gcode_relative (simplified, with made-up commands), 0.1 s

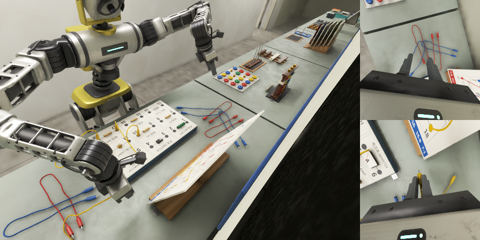R 519 -269 912, 10 25 -96, 98 -20 5, 11. L 379 329 1060, 24 41 -88, 86 -50 0, 37. Base. Camera 779 -411 1470, -44 60 -67, 74 66 11

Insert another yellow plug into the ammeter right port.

T1 G91 G1 X-11.6 Y8.0 Z4.3 A-5.0 B0.5 C3.9 S0.0
